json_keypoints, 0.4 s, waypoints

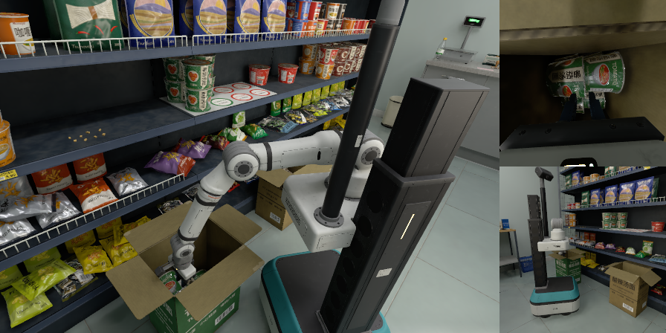R 94 596 365, 10 6 -99, 84 54 12, 22. Base. Camera -624 585 1330, 81 -25 -52, -25 -96 8
{"arm": {"points": [81.6, 589.7, 483.8, 76.1, 585.1, 362.1, 111.6, 607.9, 367.1]}, "base": [0.0, 0.0, 0.000]}

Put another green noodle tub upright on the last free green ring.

{"arm": {"points": [93.0, 598.3, 413.2, 84.7, 592.6, 291.8, 120.6, 615.1, 295.7]}}
